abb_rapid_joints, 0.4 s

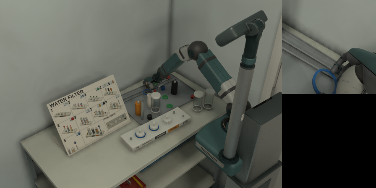R joints -2 52 90 0 12, 716 43 52, 2 13 -99, 99 -14 0, 32, tips 15 15 110, 15 78 110, 6 44 64. Torso joints 691. Base. Camera -697 1084 1378, 65 -46 -61, -58 -81 -1
MoveAbsJ [-1.8,52.0,90.1,0.3,12.1], vmax, fine, tool0;
g_MoveTo 31.8;
Set_thumb [15.1,14.6,110.2];
Set_index [15.5,78.3,110.0];
Set_middle [6.3,44.3,64.3];
Set_torso [690.7];
Set_base [0.0,0.0,0.0];

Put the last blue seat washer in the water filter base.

MoveAbsJ [-0.1,38.3,106.3,-2.0,11.9], vmax, fine, tool0;
g_MoveTo 16.7;
Set_thumb [14.8,17.6,109.4];
Set_index [15.7,75.7,109.4];
Set_middle [6.3,44.4,64.1];
